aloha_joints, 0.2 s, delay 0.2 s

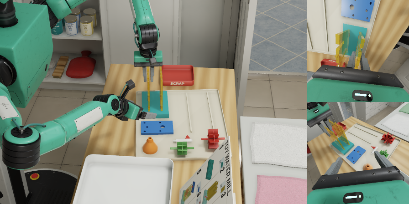R joints 100 52 -110 123 -113 24 -154, 561 -74 1032, 41 71 -57, 87 -50 1, 104. L joints 118 36 -124 111 -74 68 -12, 535 169 1000, -1 2 -100, -97 -23 0, 16. Torso joints 641. Base. Camera 902 -1495 2187, -16 78 -61, 98 20 -1
[2.060, 0.623, -2.166, 1.939, -1.290, 1.189, -0.202, 0.14, 1.741, 0.903, -1.912, 2.143, -1.981, 0.415, -2.693, 0.94, 0.641, 0.000, 0.000, 0.000]

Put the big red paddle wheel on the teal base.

[2.062, 0.624, -2.163, 1.937, -1.286, 1.193, -0.205, 0.26, 1.741, 0.903, -1.912, 2.143, -1.981, 0.415, -2.693, 0.94, 0.641, 0.000, 0.000, 0.000]
